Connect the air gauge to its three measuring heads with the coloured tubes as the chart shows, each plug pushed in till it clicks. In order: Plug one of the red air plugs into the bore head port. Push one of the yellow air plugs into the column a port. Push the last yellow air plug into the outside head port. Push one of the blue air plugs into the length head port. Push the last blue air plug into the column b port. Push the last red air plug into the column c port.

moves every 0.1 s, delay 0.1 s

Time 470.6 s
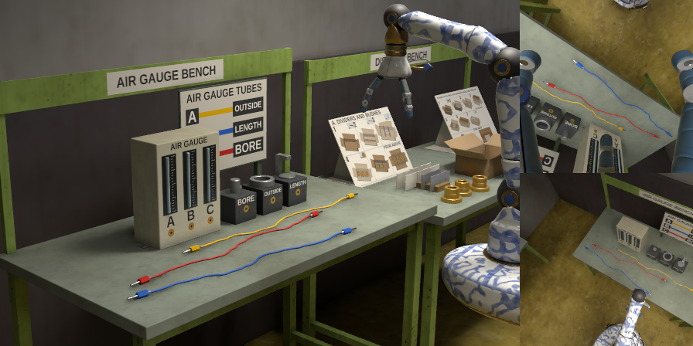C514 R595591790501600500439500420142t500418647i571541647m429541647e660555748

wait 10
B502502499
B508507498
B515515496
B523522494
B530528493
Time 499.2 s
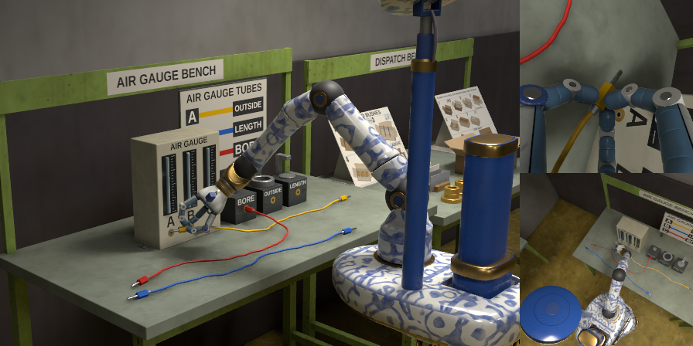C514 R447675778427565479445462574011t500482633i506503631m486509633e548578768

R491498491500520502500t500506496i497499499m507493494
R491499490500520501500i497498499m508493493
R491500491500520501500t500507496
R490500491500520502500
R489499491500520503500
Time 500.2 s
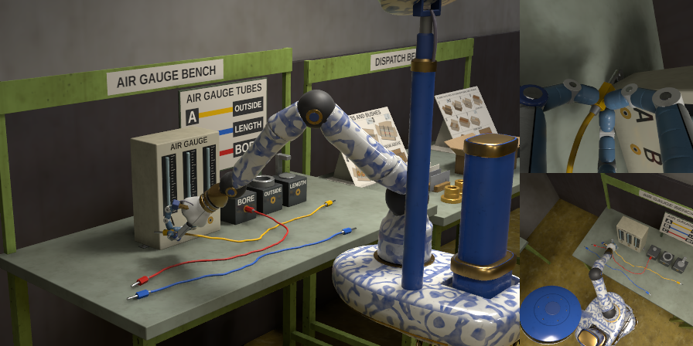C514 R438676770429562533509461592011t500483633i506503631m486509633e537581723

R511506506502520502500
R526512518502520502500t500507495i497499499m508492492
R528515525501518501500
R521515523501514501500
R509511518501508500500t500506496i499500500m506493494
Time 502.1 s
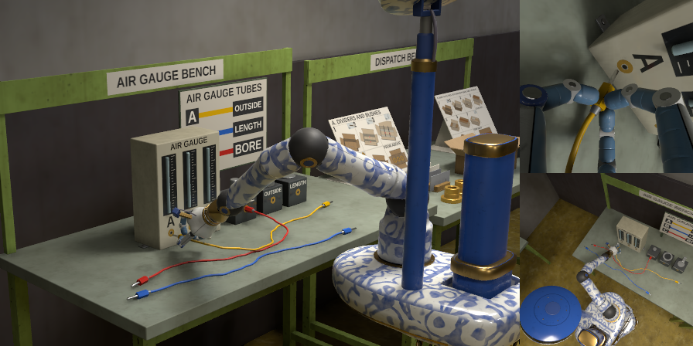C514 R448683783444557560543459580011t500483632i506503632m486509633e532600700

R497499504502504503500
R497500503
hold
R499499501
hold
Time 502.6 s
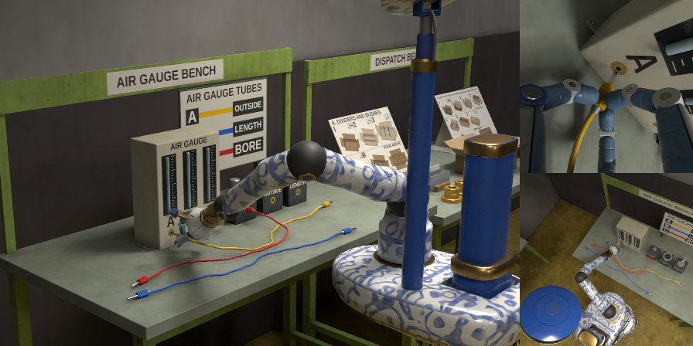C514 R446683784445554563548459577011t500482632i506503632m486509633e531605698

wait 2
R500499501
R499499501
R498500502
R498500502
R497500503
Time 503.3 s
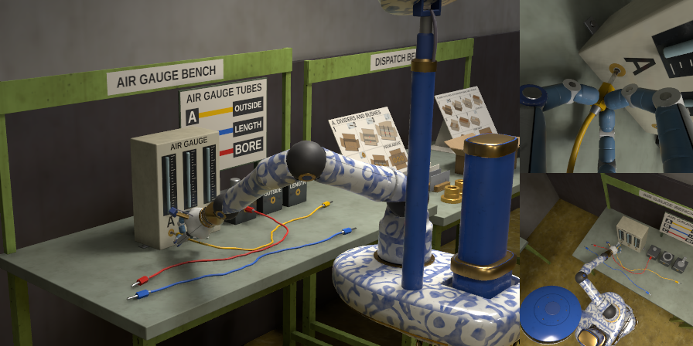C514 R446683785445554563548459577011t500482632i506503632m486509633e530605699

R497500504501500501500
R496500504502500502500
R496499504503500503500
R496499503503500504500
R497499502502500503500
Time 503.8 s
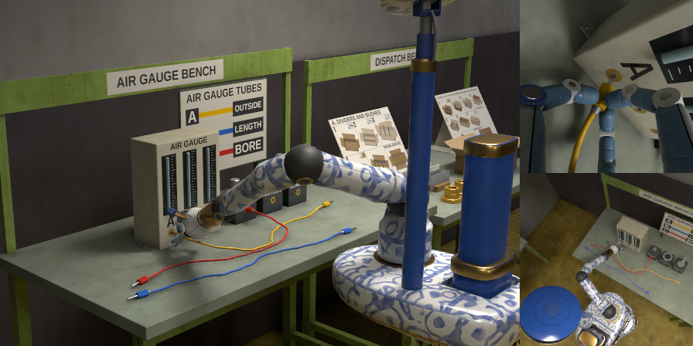C514 R444683787443550565549458576011t500483632i506504632m486509632e529608698

hold
Rt500506497i499499500m507493494
Rt500507496i498498499m508492493
Rt500509495i495496496m511490490
Rt500515490i487491488m519486482
Rt500520485i479487479m525483473
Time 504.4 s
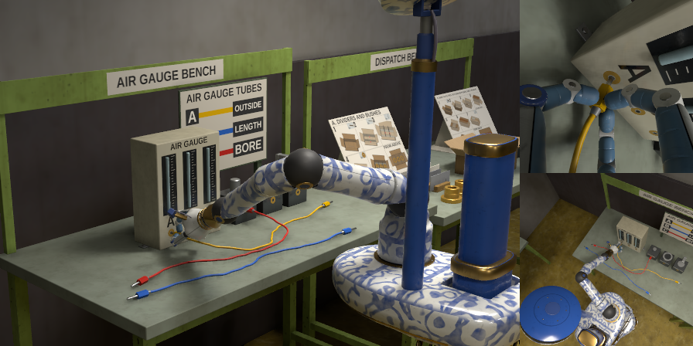C514 R443683787442549565550458576011t500483632i505504632m486509632e529609697

R498500502t500521484i479487478
R497500503i479488479m525483472
R495500505i480488480m526483472
R493499508t500521482i481489481
R490499510i483490484
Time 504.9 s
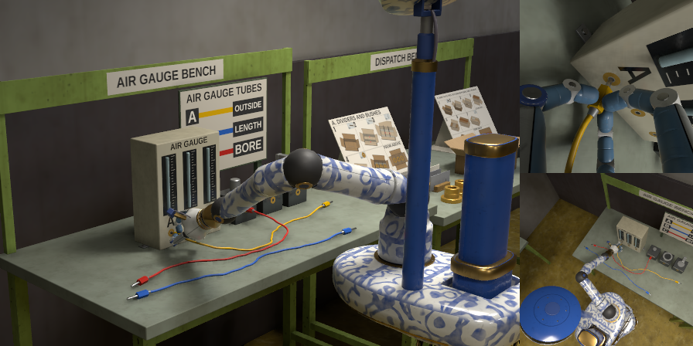C514 R443683788442549565550458576009t500482633i503501628m484507632e528609699

R489499511t500522481i485491489
R489499510t499522480i487492492m527484471
R489499510t500521483i484490485m528486474
R488499510
R490500509i487491490
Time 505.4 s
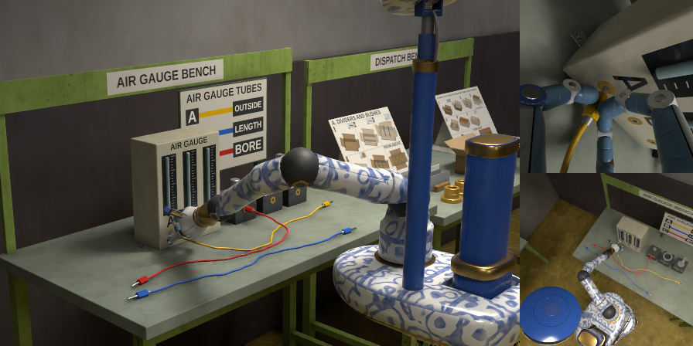C514 R439683791442550565549458576010t500482633i496500619m484508633e526610702

Ri491493497
R495500504t500521482i494494501m527485472
Rt500513492i494496503m518489483
Rt500510495i497498507m515490487
Rt500494506i521511518m493503505
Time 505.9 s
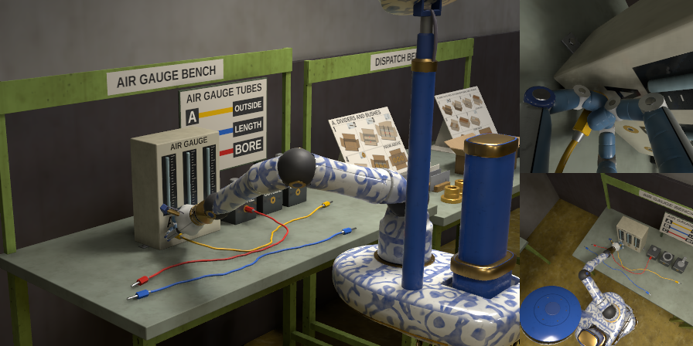C514 R438682793442549565550458576000t500494628i489495614m496504629e525610704

Rt500487505i525514518m488506504
R498504501t500482504i529516517m483508503
R500502501t500486501i524514511m483506501
R500499502t500492500i525514509m486504500
R500499502t500497499i526514509m492502500
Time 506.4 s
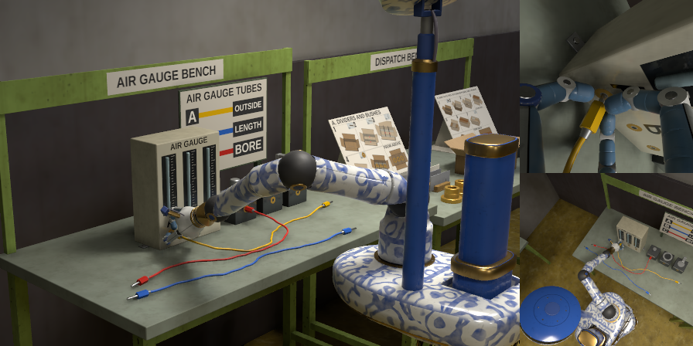C514 R438683791442548565550458576025t500475633i508506626m478513632e526612702

R500498501i526513508m499500500
R500496501i525513508m502499500
R501493500i523511507m503499500
R503489498i520509506
R506486496i516507505
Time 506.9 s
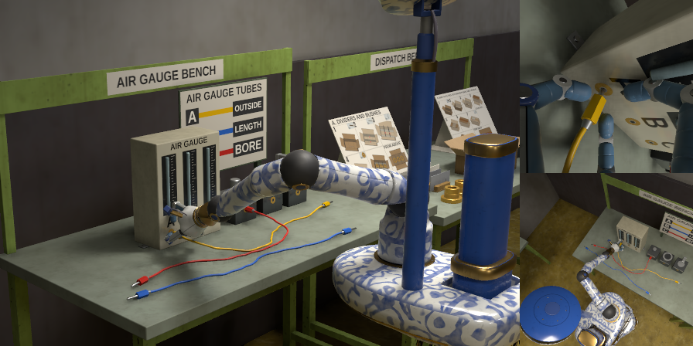C514 R440680790441547566550458575041t500474632i529517633m477513632e527610700

R511487491i510504503
R515490487i502500502
R512494489i489494498
Ri485493497
hold
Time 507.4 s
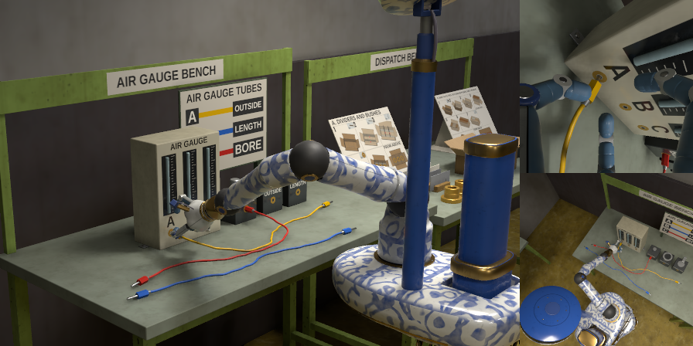C514 R445676785442548565550458576041t500474632i530516635m477513632e532604696

Ri492496498
Rt500503500i501501499m502499500
R500501501502499501500t500504500i498499499m503498500
R499504502503497502500t500499500i498499499m501500500e498508498
R497508504506495504500t500503498i490494495m507496496e494513500
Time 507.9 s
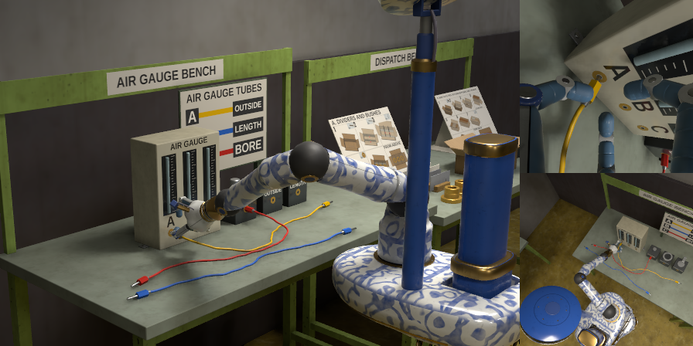C514 R445677786440546565549457576033t500477632i523514633m479512632e532606695

R495511506508493506500t500500501i498499500m501499500e491517502
R495516507507493505500t500501499i498499499m502499499e489521503
R495520506504495503500t500507497i491495496m510495495
R497516504502497502500t500501500i500500501m499501501
R498509502t500503499i496497498m504498498
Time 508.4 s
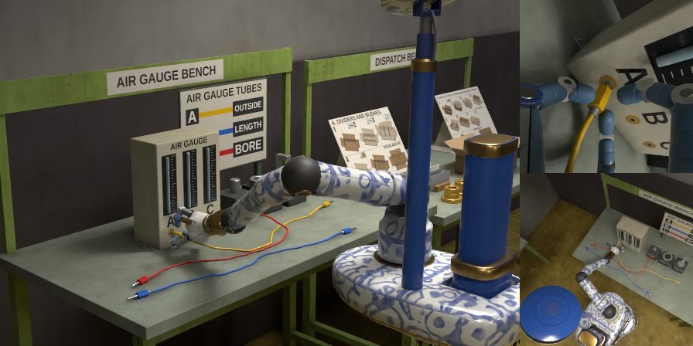C514 R442684789431536563545453576019t500481630i515509629m487509629e527615697

Rt500497503i504502503m493503504
Rt500498502m495502503
R500500500m496502503
Rt500499500i502501501
Rt500504500i498499501m503498500
R501499500501500501500t500506500i496498501m505497500
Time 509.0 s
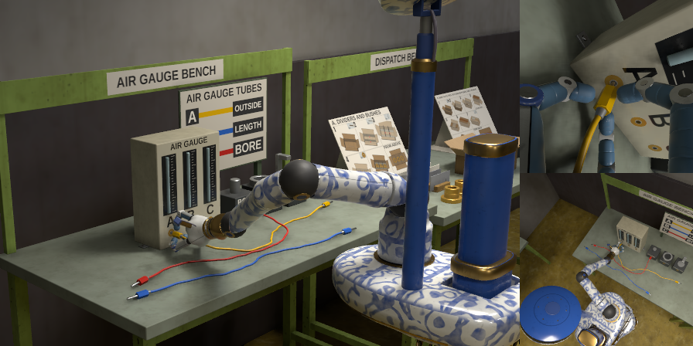C514 R442685789431536563545453576027t500478633i519510632m481511633e527616697

R501499500501499501500
R501500499501499501500t500504500i495497500m505497500
R501500500501499501500t500501500i495497500m505497500
R500499500t500498500i495497500m505497500
R500499500t500500499i499499499m501499499
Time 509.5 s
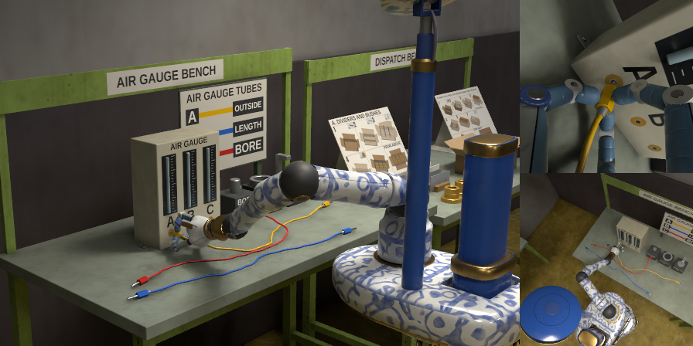C514 R442685788429533562545452576015t500484633i513507633m487508634e527617697

Rt500509494i489494491m511494491
Rt500518488i480489481m520489481
Rt500521483i474486473m526486473
R500500499500501500500t500520485m525486475
R500501500499502499500
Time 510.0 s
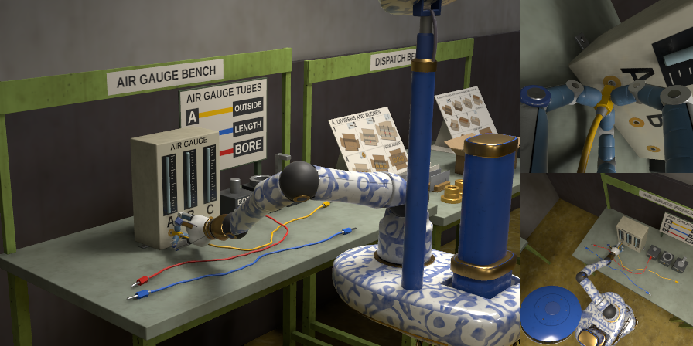C514 R442685789429533563545453576012t500486631i512507632m489507632e527617696

R499501500t500518486
R496501502499502499500
R494501504
R492501507499501499500
R490500509
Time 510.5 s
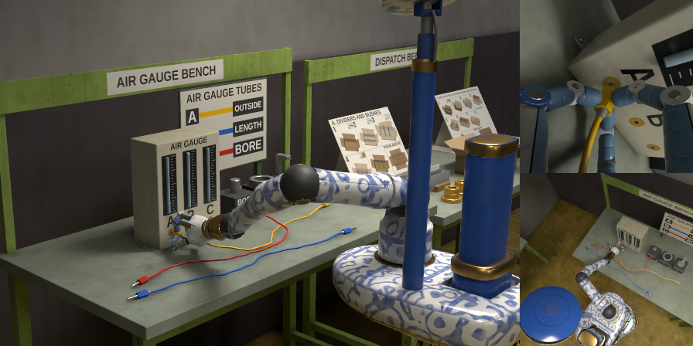C514 R442685789431534564547453575012t500486631i512507631m488507632e526618696

R489500510i475486476
R488500510
R488500510
R491500507
R494500505
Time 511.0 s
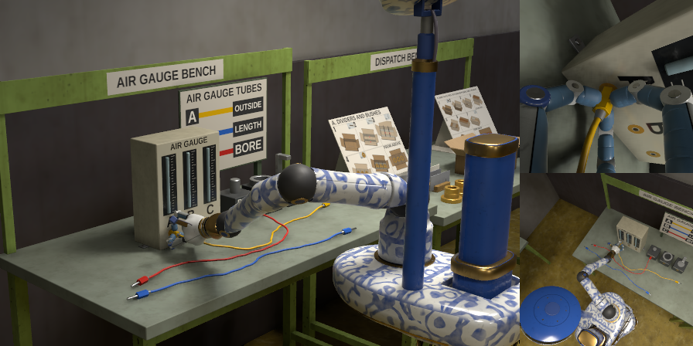C514 R439685791432534565547453575012t500485631i512506630m488506631e525619698

hold
R497500502
R500500500
R501500498
R502500498
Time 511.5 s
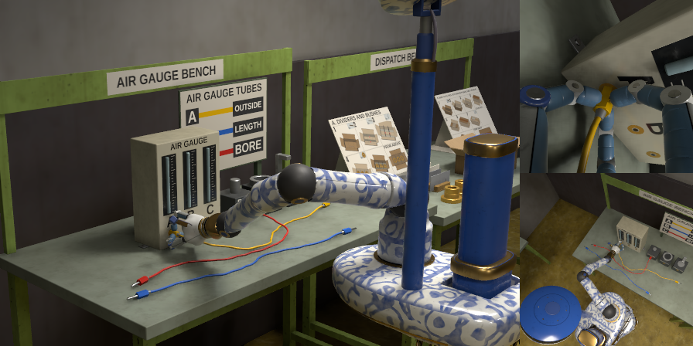C514 R439685791431534565547453575012t500486631i512506631m488506632e525619698

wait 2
R501500499t500515489i480489482m520489482
Rt500505497i492496495m508495495
Rt500499500i500500501m501500500
R502500498t500499500i501500500m499500500
R502500497t500498499i502501499m499500499
R503499497t500498499i502501499m499500499
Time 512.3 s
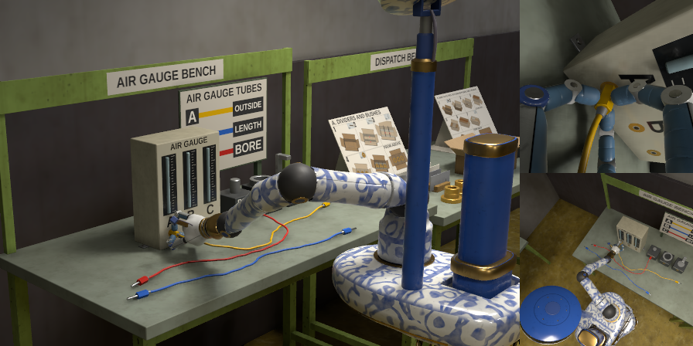C514 R440685790432534564547453575015t500484632i513507632m486508633e526618697

R504496496t500494500i505503500m495503499
R505494496t500492501i508505501m491505499
R507490494m490506499
R509486494m494503500
R513480502499502499500t500498500i503502500m499501500
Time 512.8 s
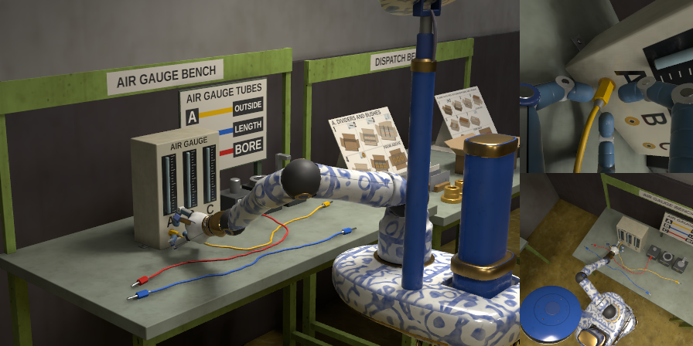C514 R443681787432535564546453575034t500475632i521512632m477513632e529613695

R518475513499505499500m501500501
R526476524498509499500i501501500
R534479530497513498500e507484501
R539487535496517497500
R541493536495519497500
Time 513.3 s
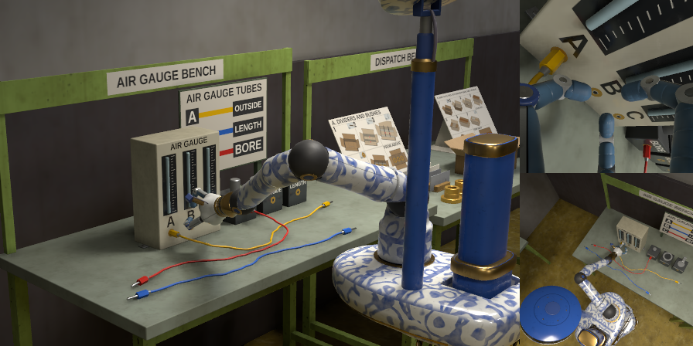C514 R458670800445539574558454568036t500474632i522513632m477513633e532603697

R541497537495519497500
R542499538495519497500
R542500538495519498500
R541500538495519498500
R541500537496518498500
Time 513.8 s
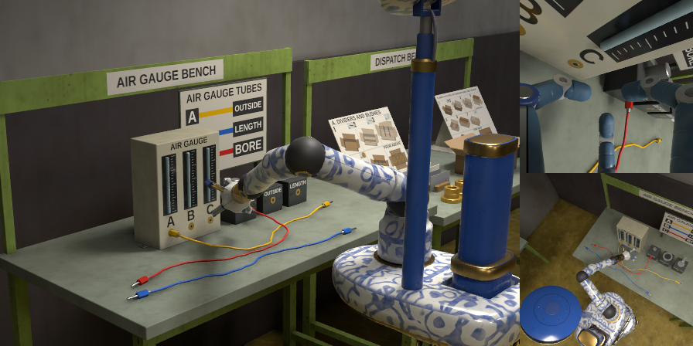C514 R481669820474549583576457549036t500474632i522513632m478513633e529603702

R541499538496518499500
R542499538495518499500
R542499538495517499500
R541500538495516500500
R541501538496516500500
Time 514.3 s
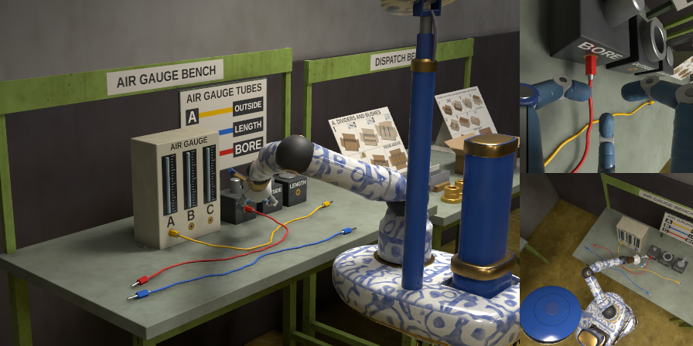C514 R504669840500556583587459527036t500474632i522513632m478513633e524604715

R541502538496516500500
R541503537496516500500
R541505538495516501500e494504543
R542506538495516501500e497503546
R542508538496515501500
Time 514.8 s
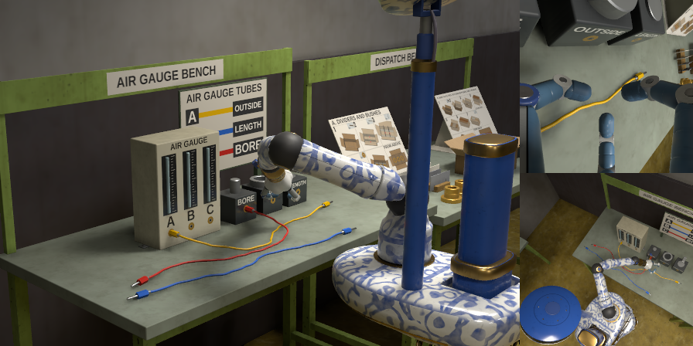C514 R526672860523563574592462503036t500474632i522513632m478513633e520606737

R541510537496515501500
R540511537496515502500
R540512537497514502500
R536513533497511502500
R530514528498509501500
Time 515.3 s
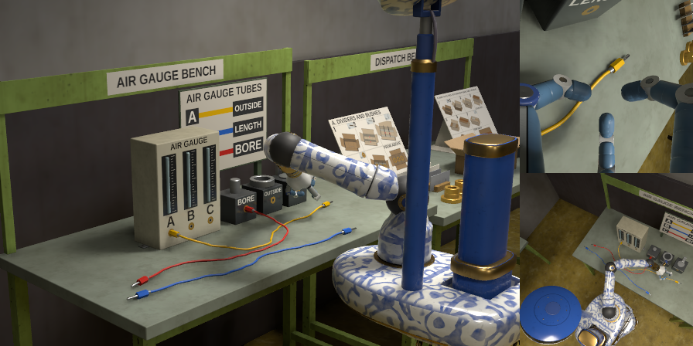C514 R548679878540568562591463482036t500474632i522513632m478513633e522613762

R522512520499506501500
R514510512499504501500
R506504506
R502501502
hold
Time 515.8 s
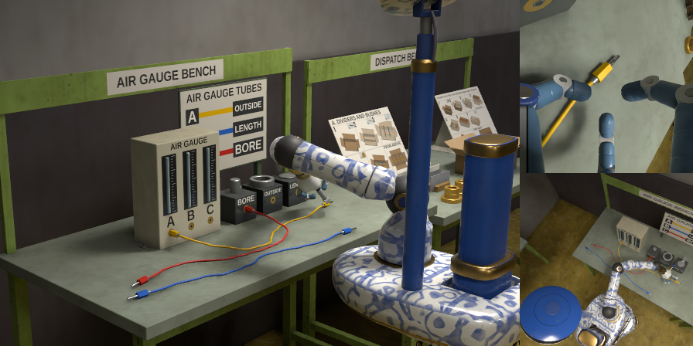C514 R554683884543570558590464476036t500474632i522513632m478513633e524617770

hold
R502501504501498500500
R504503508501496500500
R507506514500494500500
R509509519500492500500
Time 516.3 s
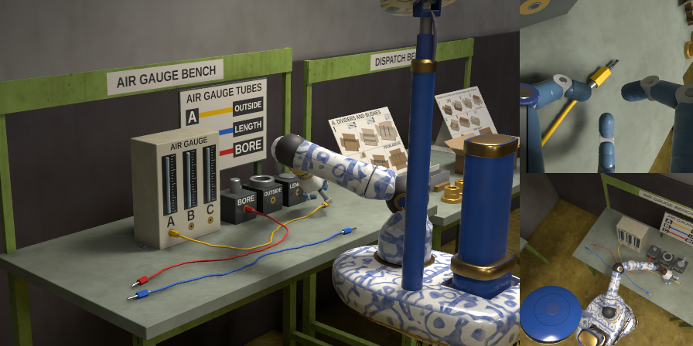C514 R556684887540569560591464481036t500474632i522513632m478513633e526616773

R509513518500493500500
R507515513500495500500
R504513507501497500500
R502509503
R501505501
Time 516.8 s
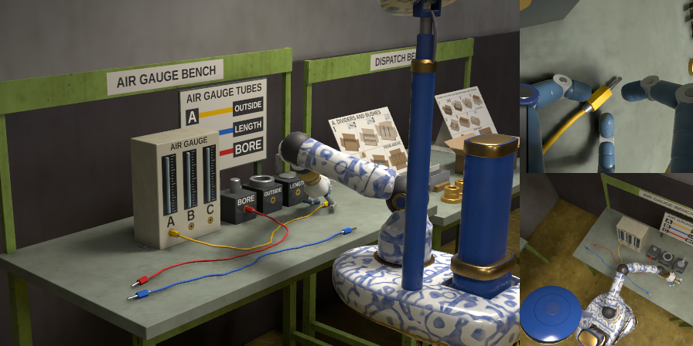C514 R559691893535569563592464488036t500474632i522513632m478513633e529617779

R500503500
hold
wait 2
R500500500t500505500i496498500m504497500
R500501500
R500502500i496498500m504497500
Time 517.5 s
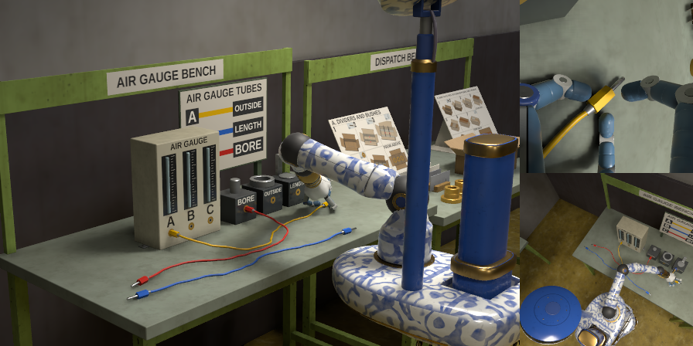C514 R559692894535569563592464488032t500476632i521512632m479512633e529617779

Rt500503500i496498500m505497500
R500501500t500503500i496498500
Ri496497500m505497500
Rt500503500i496497500m505497500
Rt500504500i496497500m505497500
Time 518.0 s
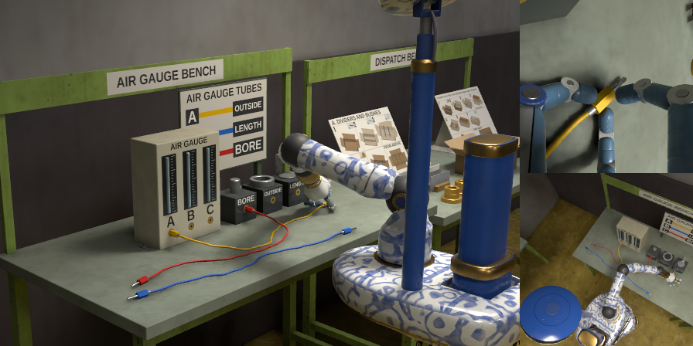C514 R559693894535569563592464488020t500481632i515509632m485508633e529617780

Rt500499500i496498500m500500499
Ri496498500
Ri496498500
Ri496498500
Ri496498500
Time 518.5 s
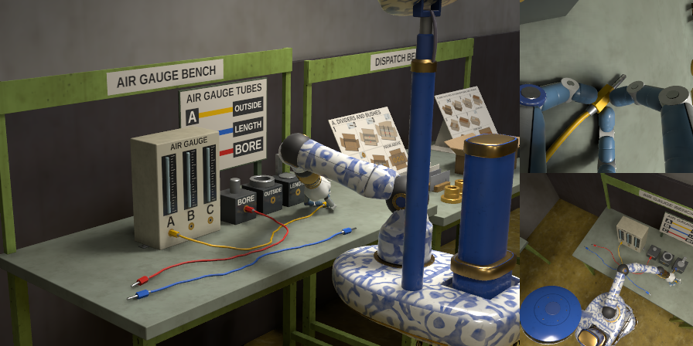C514 R559693894535569563592464488015t500480632i510506633m486508633e529617780

Ri496497500
Ri496497500
Rt500503499i498499498m502499499
R500500500t500505498i496498496m505497497
R500496500
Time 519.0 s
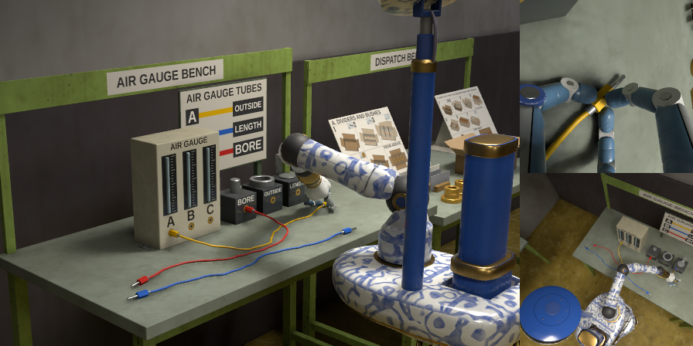C514 R559692894535569563592464488013t500481632i507504633m485509633e529617779

R500489500500499500500t500505498i496497497m506496496
R499478499500496500500m507495496
R498471497500493500500i498498499
R497473494501488500500t500505497i498499500
R496479492502484499500
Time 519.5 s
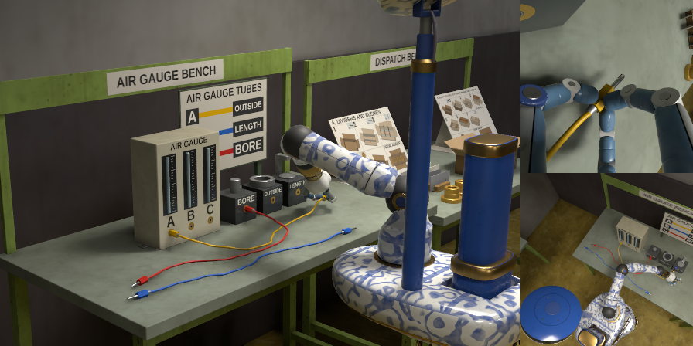C514 R558683893530569566593464495011t500482633i505502630m486509633e532605777

R495484491502482499500m507494494
R494488491501481500500t500506496i497499499m508494493
R493490490501481500500m509493492
R492491490502481500500t500507495i496499498
R490493488502481500500
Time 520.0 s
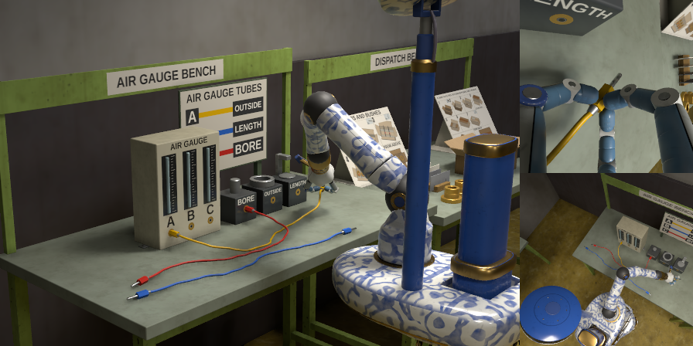C514 R554676888507566574589462524011t500482633i505503631m486509633e551582778

R490495488502480500500m509492492
R489496487502480500500
R487498486501480501500
R486500484501481501500
R486501484501481501500i497499499
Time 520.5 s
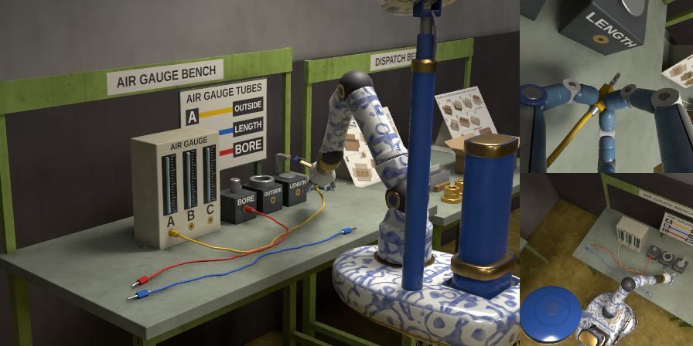C514 R547674881481563575576461552010t500482633i505503631m486509633e574572782

R485503483501480501500
R485505483501480501500
R484506482501480501500
R483508481500480501500
R483510480500480501500e519506513
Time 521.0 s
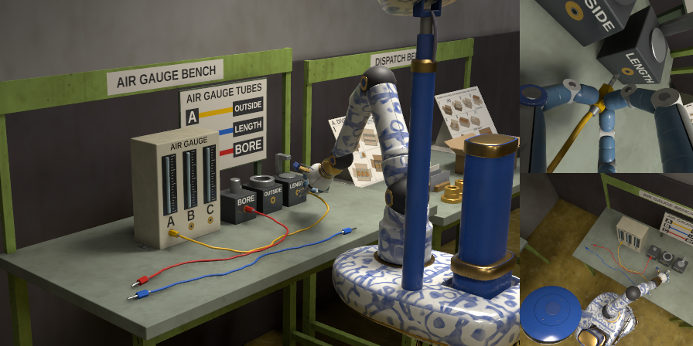C514 R537675871456561566554459574010t500482632i505503632m486509633e588571787

R482512481500481502500e515509514
R481515484500484502500e510512516
R482516490500488501500e505513516
R485512498t500506496i498499499m508492492
R491507503499498500500t500505497i499500500m507493494
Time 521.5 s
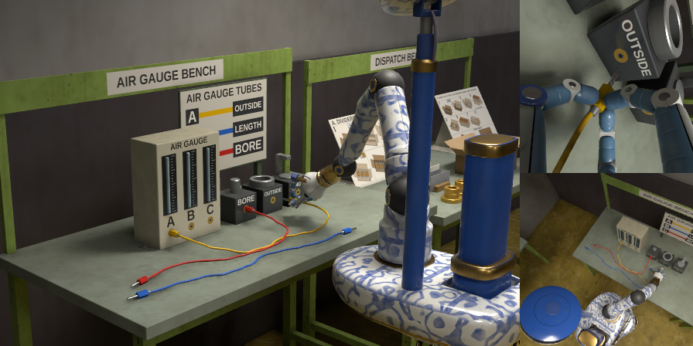C514 R527681863438559552532459585011t500482632i505503632m486509633e591576793

R496503503
hold
Rm507493493
R500500500
hold
R498500501501501501500
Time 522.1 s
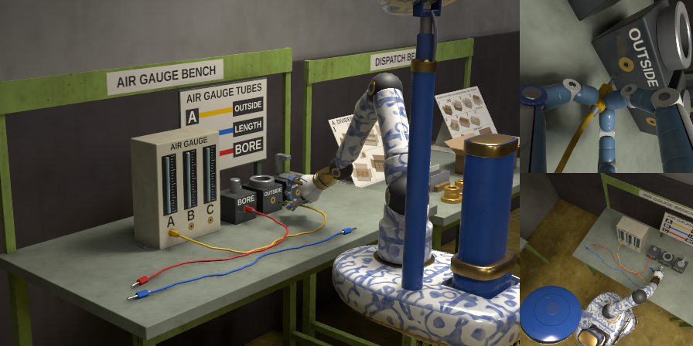C514 R525683864438559551532460586011t500482632i505503632m486509633e591577794

R497500501502503502500
R494501502503505504500
R493501502504506505500
R494501502504505504500
R496500501503504502500t500505496
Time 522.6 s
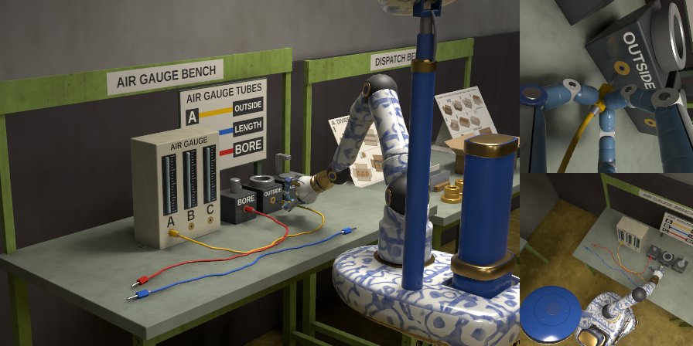C514 R523683865438553558540458582011t500482632i505503632m486509633e585579795

R497500502
R497500503
R497500503
R497499502
R496499503
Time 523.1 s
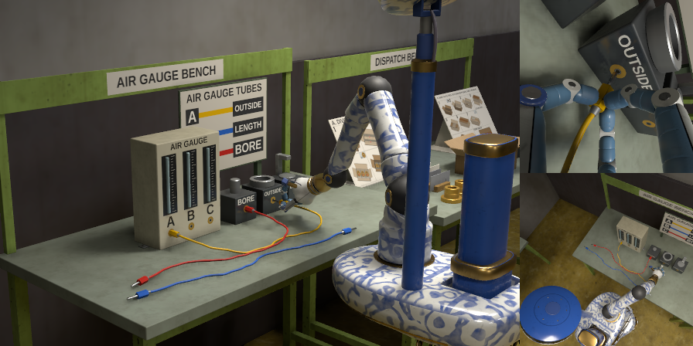C514 R521683867439551560542457580011t500482632i505503632m486509633e584580795

R496500503
R496500503
R496499503
R496500504
R496500503
